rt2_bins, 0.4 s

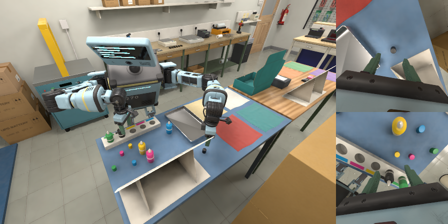R 443 -116 143, -1 0 -100, 86 -51 -1, 66. L 629 298 108, 0 0 -100, 87 -49 0, 60. Base. Camera 1089 -61 740, -75 22 -63, 29 96 -1

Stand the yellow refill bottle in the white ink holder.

0 175 162 124 128 128 128 101 128 128 128 128 128 128 115 128 128 128
